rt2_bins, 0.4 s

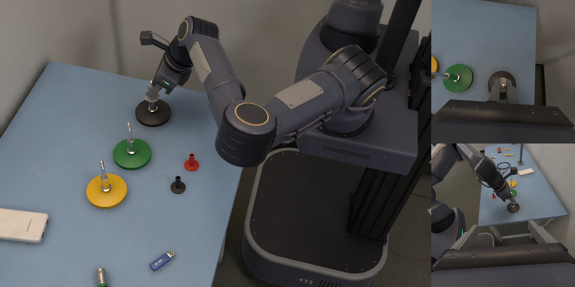R 444 -39 284, 0 76 -65, 100 -3 -5, 110. L 507 211 87, 49 1 -87, 3 -100 0, 11. Camera 184 1090 1046, 11 -62 -78, -97 -24 5

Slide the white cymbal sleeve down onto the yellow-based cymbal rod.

0 128 128 128 128 128 128 0 128 128 163 128 128 128 254
